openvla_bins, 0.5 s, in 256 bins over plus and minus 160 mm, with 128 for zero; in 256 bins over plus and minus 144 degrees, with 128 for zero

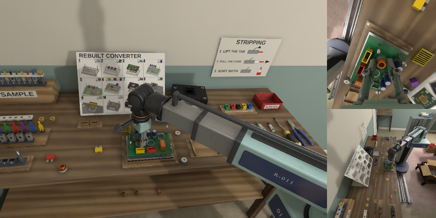R -98 129 897, -10 75 65, -63 -55 54, 30. Base. Camera 753, 9 -76 -64

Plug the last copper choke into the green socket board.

107 97 88 128 126 126 79 128 128 128
